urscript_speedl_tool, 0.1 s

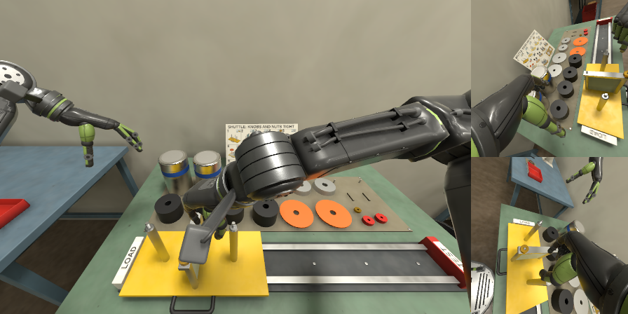R -59 305 188, -1 100 0, -83 -1 55, 26, tips 15 18 124, 15 75 125, 6 43 74, -10 41 66, -22 39 59. L -333 243 364, 15 97 -19, -77 0 -64, 96, tips 15 12 123, 21 -106 124, 4 -106 125, -13 -107 122, -28 -104 102. Base. Head 0 34. Camera 617, 0 57 82, 100 0 0

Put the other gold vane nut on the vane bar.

speedl(in_tool([-0.180, -0.109, 0.065, 0.00, -0.02, 0.62]), a=5) # right
rq_move(186) # right
set_thumb([0.000, 0.000, 0.000]) # right
set_index([0.000, 0.000, 0.000]) # right
set_middle([0.000, 0.000, 0.000]) # right
set_ring([0.000, 0.000, 0.000]) # right
set_little([0.000, 0.000, 0.000]) # right
speedl(in_tool([0.000, 0.000, 0.000, 0.00, 0.00, 0.00]), a=5) # left
rq_move(0) # left
set_thumb([0.000, 0.000, 0.000]) # left
set_index([0.000, 0.000, 0.000]) # left
set_middle([0.000, 0.000, 0.000]) # left
set_ring([0.000, 0.000, 0.000]) # left
set_little([0.000, 0.000, 0.000]) # left
set_base([0.000, 0.000, 0.00])
set_head([0.00, 0.00])
